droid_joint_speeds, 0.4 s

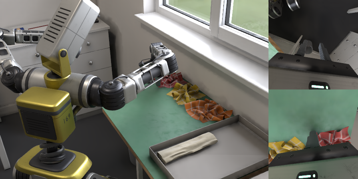R joints 96 30 -108 61 100 -77 75, 583 -230 32, 5 -1 -100, 70 71 3, 0. L joints 125 53 -123 111 107 -79 20, 409 244 111, 0 0 -100, 51 86 0, 41. Torso joints 296. Base. Camera -849 -681 875, 80 33 -50, 36 -93 -5

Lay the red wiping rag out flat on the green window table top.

[-0.11, -0.12, 0.03, -0.27, 0.06, -0.06, -0.15, 1.00, 0.00, 0.00, 0.00, 0.00, 0.00, 0.00, 0.00, 0.63, 0.000, 0.000, 0.000, 0.000]
